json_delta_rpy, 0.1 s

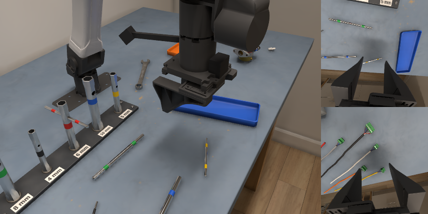R 398 -294 117, -2 1 -100, 2 100 1, 75. L 374 263 119, 0 3 -100, 1 100 3, 58. Camera 618 -97 428, -49 63 -60, 80 60 -3

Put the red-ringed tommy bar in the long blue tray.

{"left": {"position": {"x": -13.5, "y": -17.4, "z": 7.3}, "rotation": {"roll": -0.2, "pitch": -1.5, "yaw": 0.5}, "grip": 0.69}}
